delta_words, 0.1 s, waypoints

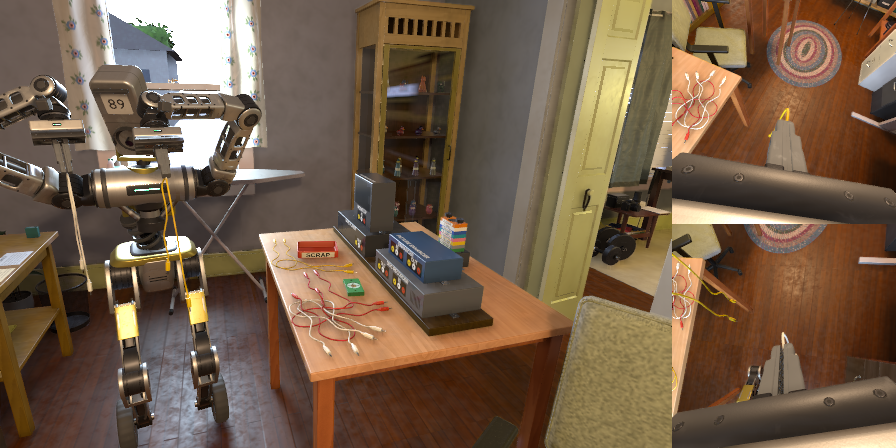R -667 195 997, 28 88 -38, -81 1 -59, 3. L -407 192 965, 35 71 -61, -87 1 -49, 0. Base. Camera 1409, 1 31 95, 100 -2 0

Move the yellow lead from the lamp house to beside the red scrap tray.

R right 1 tipaway 0 open 1 L right 0 tipaway 0 B504500505
